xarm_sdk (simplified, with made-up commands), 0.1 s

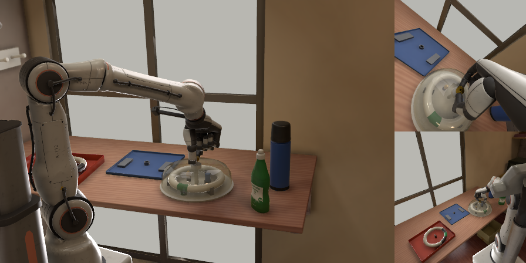R 512 -159 857, -1 1 -100, 98 18 -1, 9, tips 25 45 154, 25 86 156, 9 64 89, -14 60 79, -31 59 72. Base. Camera -749 -806 1433, 85 43 -31, 44 -90 -3
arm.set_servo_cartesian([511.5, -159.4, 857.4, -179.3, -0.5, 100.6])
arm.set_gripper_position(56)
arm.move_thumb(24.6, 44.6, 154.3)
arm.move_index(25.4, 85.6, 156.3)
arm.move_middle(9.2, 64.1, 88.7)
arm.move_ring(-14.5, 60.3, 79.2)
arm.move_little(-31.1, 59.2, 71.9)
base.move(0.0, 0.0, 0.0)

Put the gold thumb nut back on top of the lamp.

arm.set_servo_cartesian([511.6, -160.9, 857.5, -179.2, -0.6, 100.5])
arm.set_gripper_position(0)
arm.move_thumb(24.9, 49.2, 152.1)
arm.move_index(26.3, 80.4, 154.1)
arm.move_middle(9.2, 64.1, 88.6)
arm.move_ring(-14.7, 60.1, 79.2)
arm.move_little(-30.4, 59.2, 71.9)
base.move(-0.1, 0.0, 0.0)
